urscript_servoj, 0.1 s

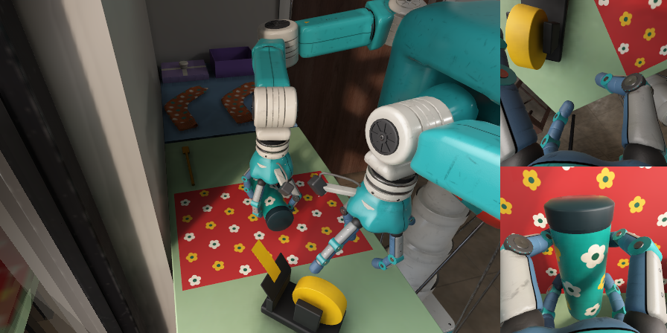R joints 83 24 -73 83 84 -87 122, 460 -18 63, 0 2 -100, 68 -73 -1, 72, tips 0 -45 123, 38 0 122, 0 41 123, -42 0 123. L joints 89 59 -80 123 -84 81 4, 372 176 124, 0 -1 -100, 21 -98 1, 41, tips 0 27 123, 96 0 108, 0 -27 123, -96 0 108. Torso joints 432. Camera 629 428 528, -21 -76 -62, -96 27 1
servoj([1.4469, 0.4133, -1.2759, 1.4548, 1.4641, -1.5165, 2.1360]) # right
rq_move(109) # right
set_thumb([0.000, -0.045, 0.123]) # right
set_index([0.038, 0.000, 0.122]) # right
set_middle([0.000, 0.041, 0.123]) # right
set_ring([-0.042, 0.000, 0.123]) # right
servoj([1.5567, 1.0308, -1.3884, 2.1405, -1.4657, 1.4153, 0.0645]) # left
rq_move(172) # left
set_thumb([0.000, 0.027, 0.123]) # left
set_index([0.096, 0.000, 0.108]) # left
set_middle([0.000, -0.027, 0.123]) # left
set_ring([-0.096, 0.000, 0.108]) # left
set_torso([0.432])

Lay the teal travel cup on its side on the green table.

servoj([1.4398, 0.3591, -1.3044, 1.3846, 1.4446, -1.5184, 2.1199]) # right
rq_move(138) # right
set_thumb([0.000, -0.029, 0.120]) # right
set_index([0.013, 0.004, 0.115]) # right
set_middle([0.000, 0.014, 0.115]) # right
set_ring([-0.015, 0.004, 0.116]) # right
set_thumb([0.000, 0.028, 0.123]) # left
set_index([0.096, 0.000, 0.109]) # left
set_middle([0.000, -0.028, 0.123]) # left
